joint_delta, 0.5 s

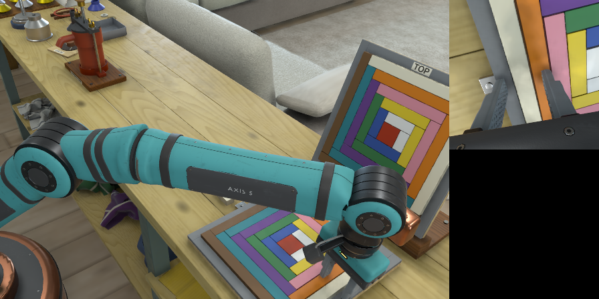R joints 46 44 47 5 97 -54, 745 -684 35, -3 15 -99, -13 98 15, 42. Base. Camera 329 -1047 719, 37 71 -60, 88 -47 -1

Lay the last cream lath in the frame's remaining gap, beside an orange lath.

R490456542508486598500 B500500500
